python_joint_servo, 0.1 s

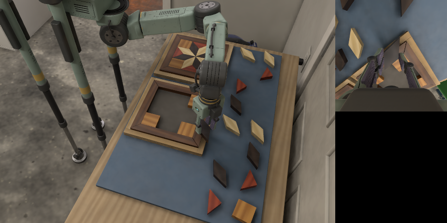R joints -18 101 79 97 -101 -99 -42, 663 -270 90, 1 0 -100, -63 -78 -1, 38. Torso joints 609. Base. Camera 716 -825 878, -19 58 -79, 95 31 0
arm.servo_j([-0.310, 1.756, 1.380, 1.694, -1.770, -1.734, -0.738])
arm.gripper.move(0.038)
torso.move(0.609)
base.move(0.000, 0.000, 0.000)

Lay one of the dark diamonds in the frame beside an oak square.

arm.servo_j([-0.373, 1.754, 1.338, 1.906, -1.820, -1.728, -0.835])
arm.gripper.move(0.035)
torso.move(0.608)
